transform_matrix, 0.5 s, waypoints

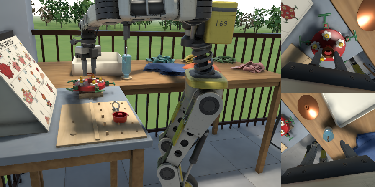R 368 -258 1047, 0 0 -100, 0 -100 0, 76. L 491 56 907, 0 0 -100, -55 -83 0, 38. Base. Camera 157 1058 1163, 9 -94 -32, -99 -10 3
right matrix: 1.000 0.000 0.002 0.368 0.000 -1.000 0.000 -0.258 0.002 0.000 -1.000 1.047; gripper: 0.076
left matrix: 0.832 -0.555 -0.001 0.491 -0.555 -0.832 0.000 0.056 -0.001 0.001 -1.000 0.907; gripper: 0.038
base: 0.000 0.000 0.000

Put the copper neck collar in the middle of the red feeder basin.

right matrix: 1.000 0.000 0.000 0.368 0.000 -1.000 0.001 -0.258 0.000 -0.001 -1.000 1.047
left matrix: 0.834 -0.551 0.000 0.491 -0.551 -0.834 0.006 0.056 -0.003 -0.005 -1.000 0.897; gripper: 0.000
